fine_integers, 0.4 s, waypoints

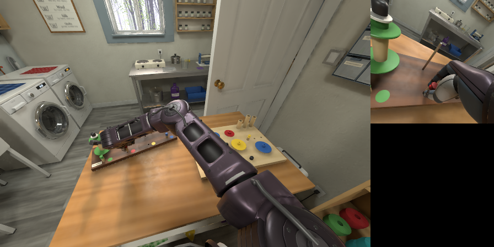R 625 -7 61, 10 14 -98, 83 -56 1, 3, tips 13 28 105, 13 49 105, 6 37 54, -9 36 49, -18 34 44. Base. Head -32 39. Camera 124 -47 551, 65 -41 -64, -53 -85 0
62541,-680,6053,-26972,-14321,-2437,252,1265,2807,10496,1326,4939,10535,588,3701,5429,-881,3555,4854,-1794,3432,4413,0,0,0,-5619,6866

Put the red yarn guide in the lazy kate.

62832,-649,5988,-26971,-14320,-2438,0,1294,3427,10356,1415,4357,10358,489,3680,5595,-881,3461,5002,-1740,3405,4515,-17,-17,-1,-5605,6866
